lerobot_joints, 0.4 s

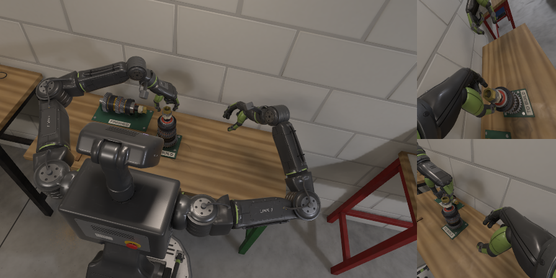R joints 85 72 -60 105 111 -69 24, 450 -242 1061, -16 49 -86, 93 36 2, 46, tips 15 17 124, 24 77 125, 6 77 126, -10 41 66, -21 39 60. L joints 98 31 -77 96 99 -69 -1, 474 13 1026, 0 1 -100, -37 93 1, 30, tips 15 -16 125, 15 -77 125, 6 -43 74, -10 -40 66, -21 -39 59. Torso joints 342. Base. Camera -280 -214 1895, 60 3 -80, 20 -97 12
{"right_j1.pos": 84.6, "right_j2.pos": 72.3, "right_j3.pos": -60.3, "right_j4.pos": 105.4, "right_j5.pos": 111.3, "right_j6.pos": -68.9, "right_j7.pos": 23.6, "right_grip.pos": 48, "right_thumb_x.pos": 14.9, "right_thumb_y.pos": 16.6, "right_thumb_z.pos": 124.3, "right_index_x.pos": 23.7, "right_index_y.pos": 77.1, "right_index_z.pos": 125.3, "right_middle_x.pos": 5.8, "right_middle_y.pos": 77.3, "right_middle_z.pos": 125.7, "right_ring_x.pos": -9.9, "right_ring_y.pos": 40.6, "right_ring_z.pos": 66.0, "right_little_x.pos": -21.4, "right_little_y.pos": 39.2, "right_little_z.pos": 59.7, "left_j1.pos": 97.7, "left_j2.pos": 31.0, "left_j3.pos": -77.5, "left_j4.pos": 96.1, "left_j5.pos": 99.2, "left_j6.pos": -69.2, "left_j7.pos": -1.4, "left_grip.pos": 31, "left_thumb_x.pos": 14.5, "left_thumb_y.pos": -15.8, "left_thumb_z.pos": 124.8, "left_index_x.pos": 14.7, "left_index_y.pos": -77.3, "left_index_z.pos": 125.4, "left_middle_x.pos": 6.1, "left_middle_y.pos": -43.4, "left_middle_z.pos": 74.1, "left_ring_x.pos": -9.8, "left_ring_y.pos": -40.0, "left_ring_z.pos": 65.9, "left_little_x.pos": -20.9, "left_little_y.pos": -39.4, "left_little_z.pos": 59.4, "t1.pos": 342.1, "forward.pos": 0.0, "left.pos": 0.0, "turn_left.pos": 0.0}

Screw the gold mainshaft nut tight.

{"right_j1.pos": 84.6, "right_j2.pos": 72.2, "right_j3.pos": -60.3, "right_j4.pos": 105.5, "right_j5.pos": 111.2, "right_j6.pos": -68.9, "right_j7.pos": 23.7, "right_grip.pos": 48, "right_thumb_x.pos": 15.0, "right_thumb_y.pos": 17.2, "right_thumb_z.pos": 124.5, "right_index_x.pos": 23.2, "right_index_y.pos": 77.5, "right_index_z.pos": 125.4, "right_middle_x.pos": 5.8, "right_middle_y.pos": 76.9, "right_middle_z.pos": 125.6, "right_ring_x.pos": -9.9, "right_ring_y.pos": 40.6, "right_ring_z.pos": 65.4, "right_little_x.pos": -21.1, "right_little_y.pos": 39.2, "right_little_z.pos": 59.2, "left_j1.pos": 97.0, "left_j2.pos": 36.8, "left_j3.pos": -76.0, "left_j4.pos": 103.2, "left_j5.pos": 100.6, "left_j6.pos": -70.1, "left_j7.pos": 0.3, "left_grip.pos": 31, "left_thumb_x.pos": 14.6, "left_thumb_y.pos": -15.6, "left_thumb_z.pos": 124.3, "left_index_x.pos": 14.7, "left_index_y.pos": -77.5, "left_index_z.pos": 125.2, "left_middle_x.pos": 6.3, "left_middle_y.pos": -43.4, "left_middle_z.pos": 73.8, "left_ring_x.pos": -9.9, "left_ring_y.pos": -39.9, "left_ring_z.pos": 65.8, "left_little_x.pos": -21.3, "left_little_y.pos": -39.4, "left_little_z.pos": 58.8, "t1.pos": 342.1, "forward.pos": 0.0, "left.pos": 0.0, "turn_left.pos": 0.0}
